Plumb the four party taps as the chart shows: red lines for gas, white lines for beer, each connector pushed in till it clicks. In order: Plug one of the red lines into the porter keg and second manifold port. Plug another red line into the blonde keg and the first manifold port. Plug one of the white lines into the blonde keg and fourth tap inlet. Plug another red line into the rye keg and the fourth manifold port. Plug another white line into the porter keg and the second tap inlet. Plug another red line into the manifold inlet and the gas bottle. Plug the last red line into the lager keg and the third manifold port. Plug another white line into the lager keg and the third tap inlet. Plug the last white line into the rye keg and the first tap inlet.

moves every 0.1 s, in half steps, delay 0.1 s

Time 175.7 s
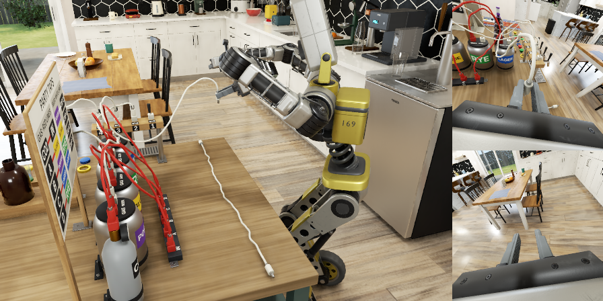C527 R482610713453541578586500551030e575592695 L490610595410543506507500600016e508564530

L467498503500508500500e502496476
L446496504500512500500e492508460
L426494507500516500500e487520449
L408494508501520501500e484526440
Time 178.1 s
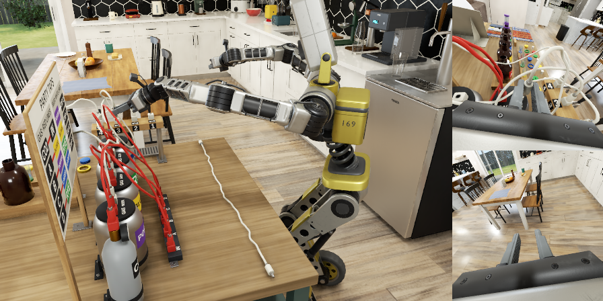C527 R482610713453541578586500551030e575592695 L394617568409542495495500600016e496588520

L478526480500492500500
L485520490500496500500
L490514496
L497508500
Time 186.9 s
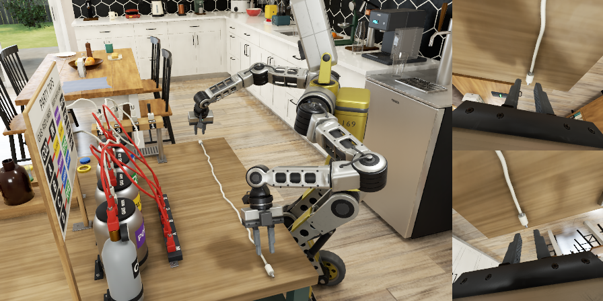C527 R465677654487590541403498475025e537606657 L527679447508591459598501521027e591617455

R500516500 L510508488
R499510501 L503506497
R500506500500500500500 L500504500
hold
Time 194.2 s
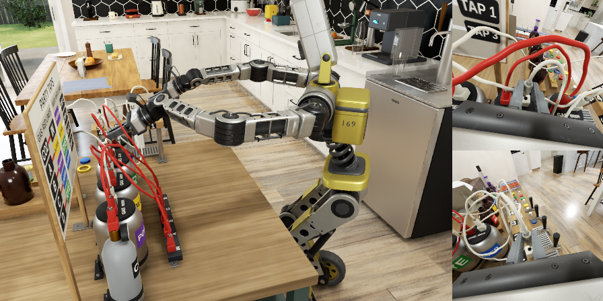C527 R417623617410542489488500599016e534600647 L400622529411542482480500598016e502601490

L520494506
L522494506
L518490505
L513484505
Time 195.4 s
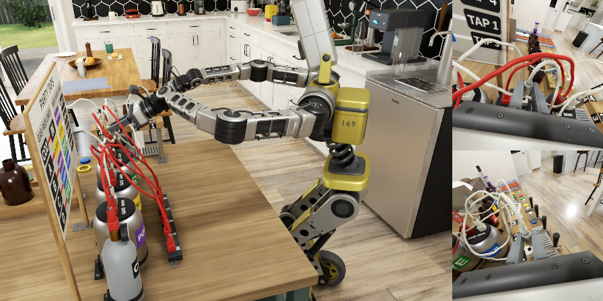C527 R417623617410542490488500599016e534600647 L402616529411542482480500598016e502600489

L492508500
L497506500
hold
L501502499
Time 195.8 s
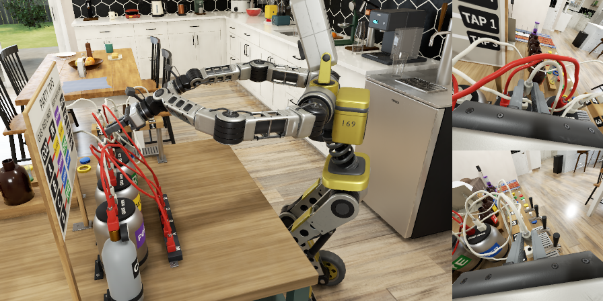C527 R417623617410542490488500599016e534600647 L400618529411542482480500598016e502600490

hold
hold
hold
L499506499
L497512500
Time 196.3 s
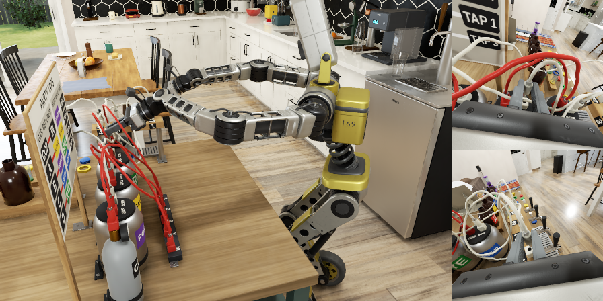C527 R417623617410542490488500599016e534600647 L400618529411542482480500598016e502600490

L497518500
L501520501
L513514505
L522508506
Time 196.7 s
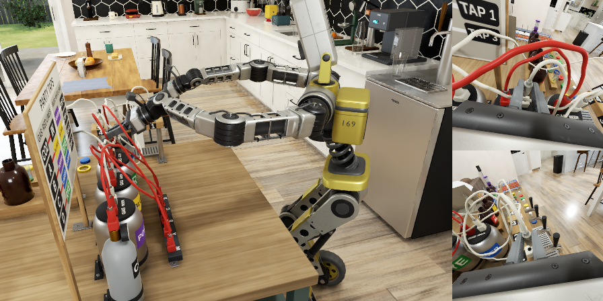C527 R417623617410542490488500599016e534600647 L400622529411542482480500598016e502602490

L530502508e509494486
L531500509
L528498509
L520500506
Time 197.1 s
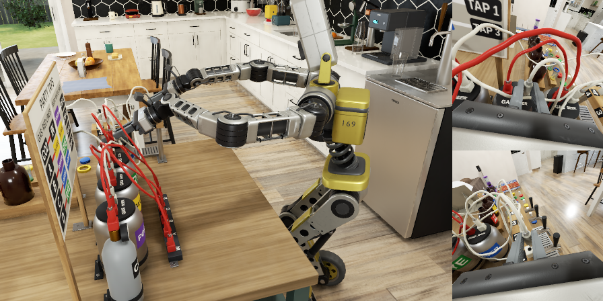C527 R417623617410542489488500599016e534600647 L406622531411542482480500598016e503601487

L499500499
L479500492
L469500491
L468500492
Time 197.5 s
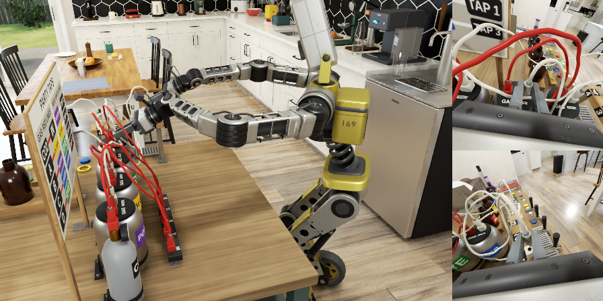C527 R417623617410542490488500599016e534600647 L405622530411542482480500598016e503601487

L475500494
L485500495
L492500497
hold
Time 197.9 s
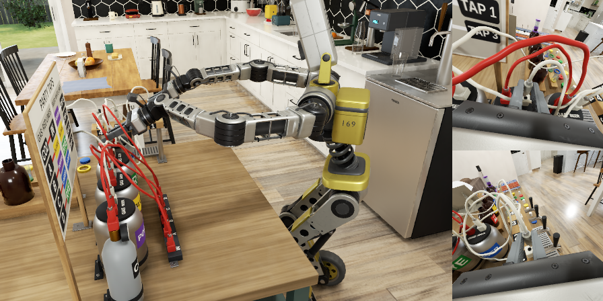C527 R417623617410542490488500599016e534600647 L400622529411542482480500598016e502602490

hold
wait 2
R500504497 L500504500
R499506496499500501500 L499508501500500503500
R499512493 L497512506
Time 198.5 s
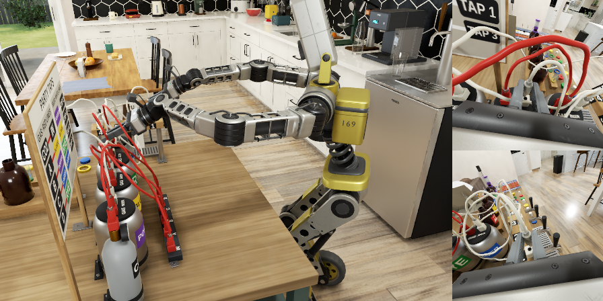C527 R417623617410542490488500599016e534600647 L400623529411542482480500598016e502602490

R500516494497500503500 L496516507498500504500
R500518494 L497518506
R500520497500500503500 L497522503500500503500
R500520497 L499522501
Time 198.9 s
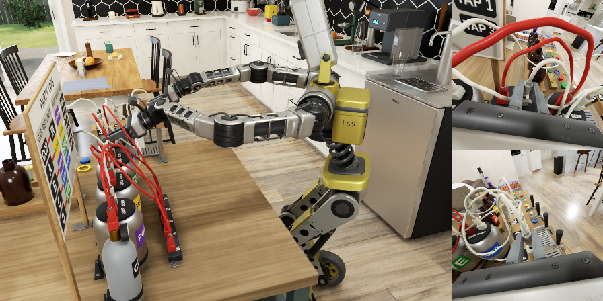C527 R417626616409541489488501599016e534602648 L399626530410540482480500598016e501603490

R500520500500500500500 L499522501
R500522500500500497500 L500522500
R499528499 L497528500502500496500
R499536499500500494500 L497536500
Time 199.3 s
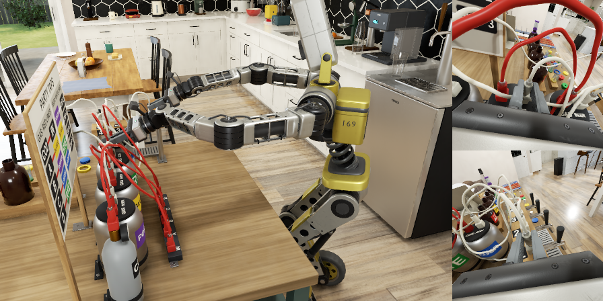C527 R417629615409540489488501599016e534603648 L399629530409538482480499598016e501605491

R499536499 L497536500500500494500
R499540499 L497542500
R499544499500502492500 L497546500499500490500
R496544498 L497544500500500489500e497498506
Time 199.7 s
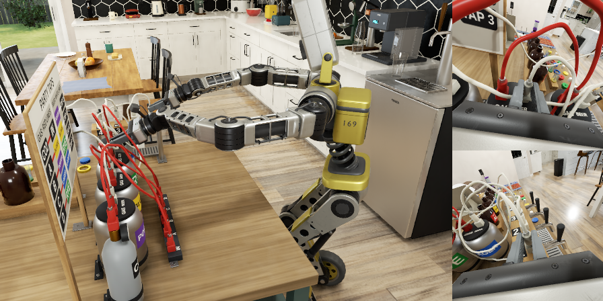C527 R417631615408539489488501599016e534605647 L399631530409537482480499598016e501606491

R499538499502500490500 L497540500e497496506
Le500506500
hold
hold
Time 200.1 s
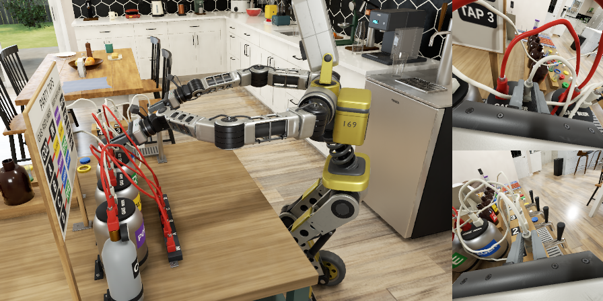C527 R417631615409539489488500599016e534605647 L399632530409538482480499598016e501606491

hold
R499532499500500492500 L497534500500500492500
R499526499500500494500 L497528500500500494500
R499518499500500497500 L500518500
R499508499 L500510500500500497500
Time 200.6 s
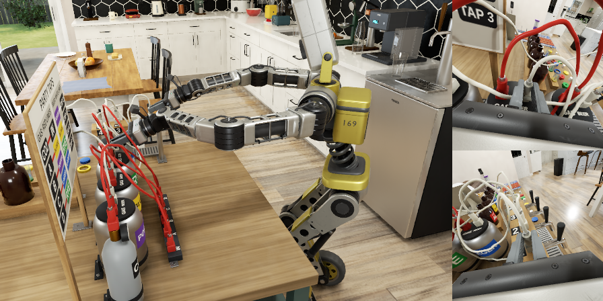C527 R417631615409539489488500599016e534605647 L399632530409537482480499598016e501606491

R500504500499500499500 L500504500500500500500
R500500500500502500514 L500500500500500500514
hold
hold
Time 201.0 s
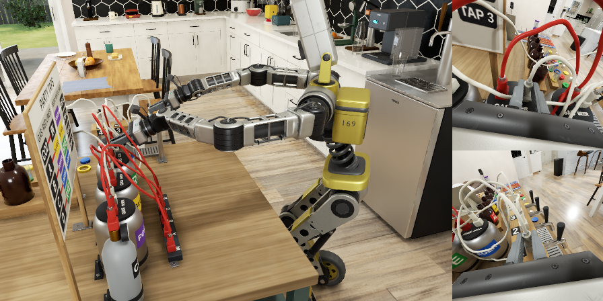C527 R417631615409539489489501599019e534605648 L399632530409537482480499598018e501606490

hold
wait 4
L501502499
hold
hold
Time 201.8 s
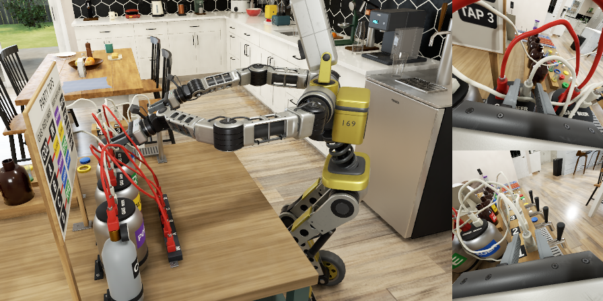C527 R417631615409539490489500599030e534604648 L399631530409537482480499598030e501606490

hold
R506498500 L507496502
R511494500 L517492503
R517490503 L531484506
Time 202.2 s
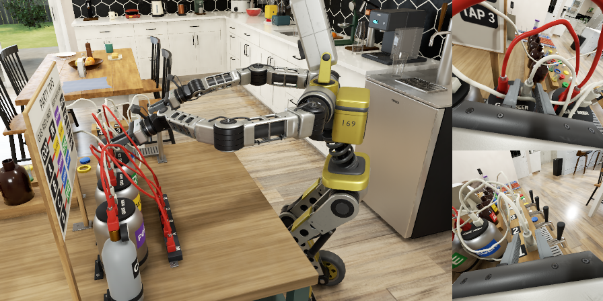C527 R418631615409539490489500599030e534604649 L400631530409537482480499598030e502606490

R524488505 L542480510
R531484504 L555472511
R535482505 L566466514e518482475
R537482507 L575460517
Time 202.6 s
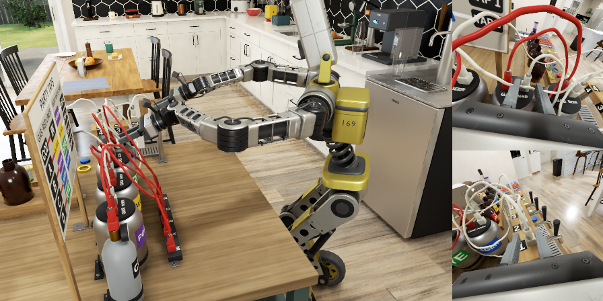C527 R423628616409539490489500599030e536602655 L410626532409537482481499598030e504604485

R539480507 L582456519
R542476507 L586454521
R546474508e527472540 L587454522
R551470510 L589454523
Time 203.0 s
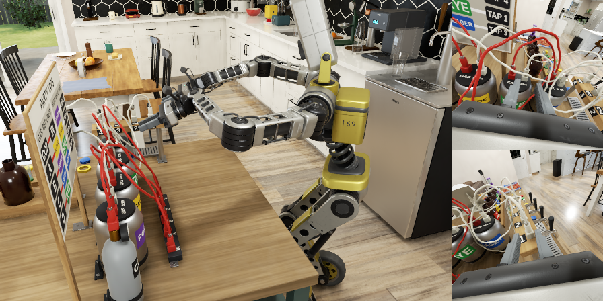C527 R432623617409539490489500599030e541599664 L428616536409537482481499598030e508601481

R552470511 L590454522500500497500
R552470511 L591460523500500494500e503472503
R552470511 L594468526502500490500e498468513
R555470511 L597478529502500484500e492472518
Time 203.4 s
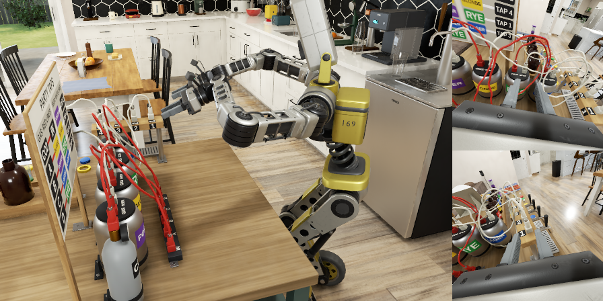C527 R444617620408539490489500599030e547593672 L448607541410539483481499598030e509597480

R553472513 L600488529503500480500e492466524
R553478513500498497500 L600494529503500477500e497450525
R552482514502498496500 L596498528503500475500e505436528
R545486512502500496500 L581500525503500477500e511436523
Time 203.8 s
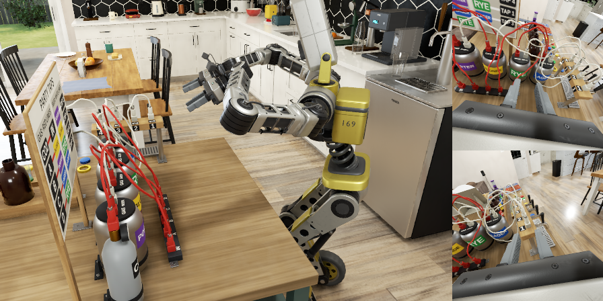C527 R455611622409540489488500599030e555589680 L469605547416552484481499598030e508589484

R534492509 L563500520502500482500e515444519
R521496508500500497500 L539500512e512460513
R511498503 L521500508502500493500e510476507
hold
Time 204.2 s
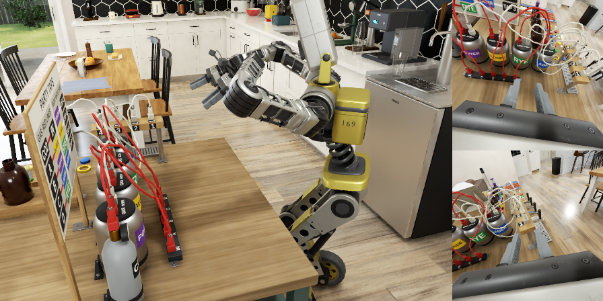C527 R462609625410542489488500599030e560587684 L481604550422560485481500598030e511577488

hold
L500500500
R500500500
hold
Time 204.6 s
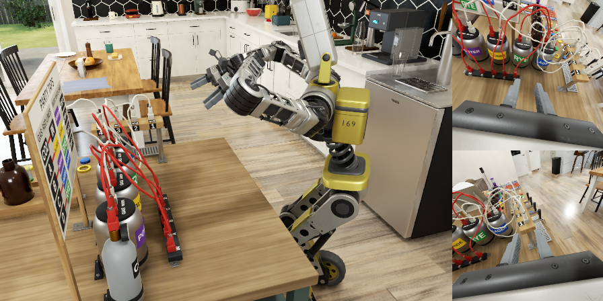C527 R462609624410542489488500599030e560587684 L481605551423562485481500598030e512576488

hold
hold
hold
hold
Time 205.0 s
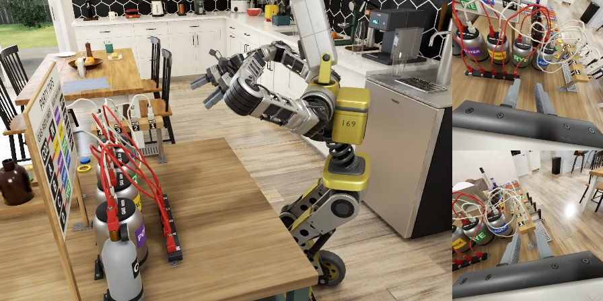C527 R462609624410542489488500599030e560587684 L481605551422561485481500598030e512576488

done
